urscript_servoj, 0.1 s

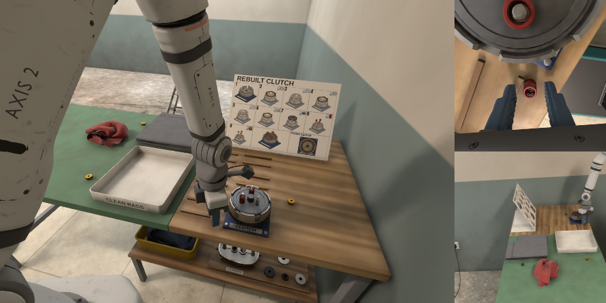R joints 39 33 132 0 15 38, 359 -244 852, 0 -1 -100, -98 -22 0, 32. Torso joints 535. Base. Camera -28 -242 1333, 82 -7 -57, -7 -100 3
servoj([0.6831, 0.5813, 2.2964, -0.0043, 0.2569, 0.6679])
rq_move(180)
set_torso([0.535])
set_base([0.000, 0.000, 0.0000])

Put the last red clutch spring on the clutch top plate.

servoj([0.6825, 0.5954, 2.2966, -0.0043, 0.2411, 0.6682])
